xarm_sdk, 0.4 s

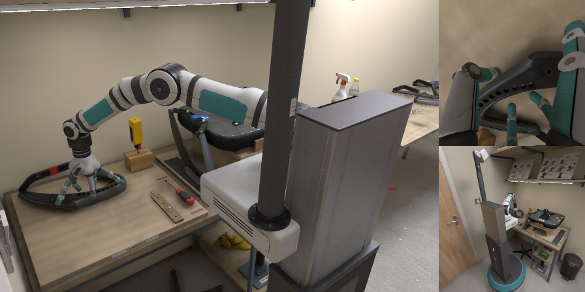R 653 379 69, -1 0 -100, 100 -1 -1, 71, tips 0 -43 146, 112 -36 130, 26 35 146, -25 35 146, -112 -36 130. Base. Camera -438 608 791, 71 -53 -46, -59 -81 2
arm.set_servo_cartesian([653.5, 379.5, 68.9, -179.4, 0.0, 89.4])
arm.set_gripper_position(380)
arm.move_thumb(0.0, -42.9, 145.9)
arm.move_index(111.5, -36.3, 130.1)
arm.move_middle(25.9, 35.4, 145.8)
arm.move_ring(-25.5, 35.0, 146.0)
arm.move_little(-112.0, -35.9, 130.0)
base.move(0.0, 0.0, 0.0)

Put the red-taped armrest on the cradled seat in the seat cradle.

arm.set_servo_cartesian([656.6, 380.0, 47.5, -179.7, -0.1, 89.4])
arm.set_gripper_position(397)
arm.move_thumb(0.0, -44.5, 146.7)
arm.move_index(112.4, -36.1, 129.4)
arm.move_middle(26.8, 36.0, 146.6)
arm.move_ring(-26.4, 36.7, 146.8)
arm.move_little(-112.9, -37.1, 129.1)
base.move(-0.1, -0.1, 0.0)
